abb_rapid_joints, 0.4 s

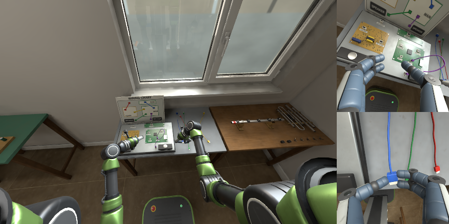R joints -2 10 87 34 -95 89, 534 -159 814, 6 -10 -99, 9 -99 10, 13, tips 0 -16 129, 12 15 131, -12 14 130. L joints 9 -14 124 51 -72 85, 512 189 955, 62 -5 -79, 22 -95 23, 36, tips 0 27 145, 12 -26 147, -12 -26 147. Torso joints 664. Base. Camera 112 -6 1668, 67 -5 -74, -7 -100 0
T_ROB_R: MoveAbsJ [-1.7,9.7,86.8,34.5,-94.9,89.0], vmax, fine, tool0;
T_ROB_R: g_MoveTo 13.3;
T_ROB_R: Set_thumb [0.0,-16.0,128.9];
T_ROB_R: Set_index [11.5,14.8,130.5];
T_ROB_R: Set_middle [-11.5,14.0,130.4];
T_ROB_L: MoveAbsJ [9.5,-14.0,124.1,51.2,-71.9,84.7], vmax, fine, tool0;
T_ROB_L: g_MoveTo 35.8;
T_ROB_L: Set_thumb [0.0,27.0,145.5];
T_ROB_L: Set_index [11.5,-26.1,146.8];
T_ROB_L: Set_middle [-11.5,-25.7,146.7];
Set_torso [663.6];
Set_base [0.0,0.0,0.0];

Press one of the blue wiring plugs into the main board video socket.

T_ROB_R: MoveAbsJ [-7.1,5.6,102.1,17.7,-97.5,86.8], vmax, fine, tool0;
T_ROB_R: g_MoveTo 0.0;
T_ROB_R: Set_thumb [0.0,-10.3,125.8];
T_ROB_R: Set_index [11.5,9.3,127.5];
T_ROB_R: Set_middle [-11.5,10.0,128.4];
T_ROB_L: Set_thumb [0.0,26.6,145.4];
T_ROB_L: Set_index [11.5,-25.8,146.8];
T_ROB_L: Set_middle [-11.5,-25.3,146.7];
